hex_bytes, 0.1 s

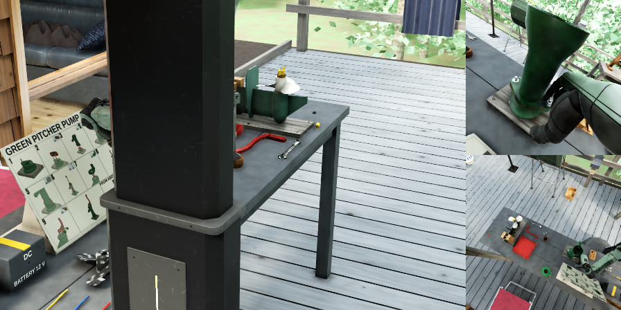R -216 887 1925, 6 97 23, 96 0 -27, 46, tips 20 11 148, 20 101 148, 8 52 89, -13 48 80. Base. Camera 1761, 0 38 92, 100 -1 0

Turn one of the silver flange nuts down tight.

7DF8037FC8008008009A8800800800800800800800800800800800800800800800
